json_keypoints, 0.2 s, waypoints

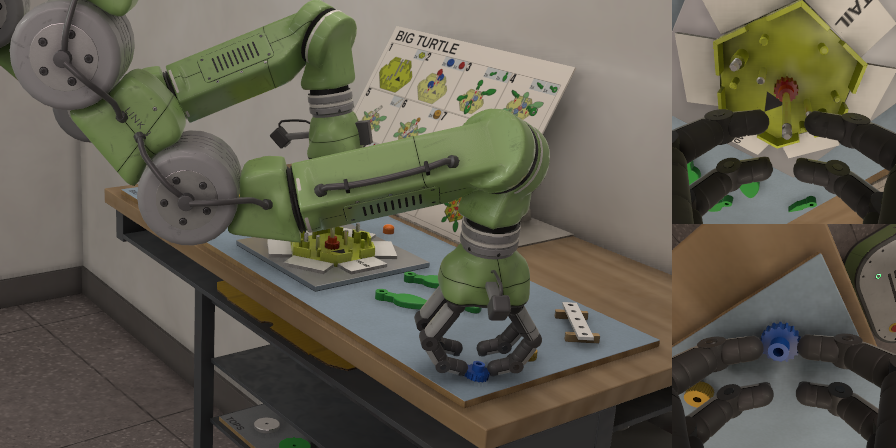R 407 -364 13, 8 13 -99, -87 50 0, 21, tips 18 -20 130, 18 17 130, -18 16 130, -18 -16 130. L 487 -13 66, 12 -15 -98, 79 61 0, 22, tips 18 20 131, 18 -18 132, -18 -15 130, -18 15 130. Base. Camera -344 -1142 522, 55 77 -31, 82 -57 5
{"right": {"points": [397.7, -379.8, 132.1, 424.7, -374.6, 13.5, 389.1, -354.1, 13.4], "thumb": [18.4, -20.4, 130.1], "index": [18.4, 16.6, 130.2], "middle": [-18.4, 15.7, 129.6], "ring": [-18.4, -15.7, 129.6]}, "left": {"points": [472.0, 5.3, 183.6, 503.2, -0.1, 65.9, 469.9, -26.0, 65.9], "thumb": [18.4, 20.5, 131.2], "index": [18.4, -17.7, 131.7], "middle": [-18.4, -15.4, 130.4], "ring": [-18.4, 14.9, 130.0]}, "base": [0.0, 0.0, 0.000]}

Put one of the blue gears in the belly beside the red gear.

{"right": {"points": [398.3, -378.6, 140.2, 418.3, -369.1, 21.6, 396.3, -356.7, 21.6], "thumb": [18.4, -13.2, 126.8], "index": [18.4, 5.3, 124.8], "middle": [-18.4, 6.7, 125.6], "ring": [-18.4, -6.7, 125.6]}, "left": {"points": [486.2, 20.6, 222.2, 521.6, 22.2, 104.2, 480.3, -14.8, 104.4], "thumb": [18.4, 25.5, 131.2], "index": [18.4, -26.0, 130.6], "middle": [-18.4, -25.2, 130.2], "ring": [-18.4, 24.8, 129.8]}, "base": [0.1, -0.1, 0.000]}
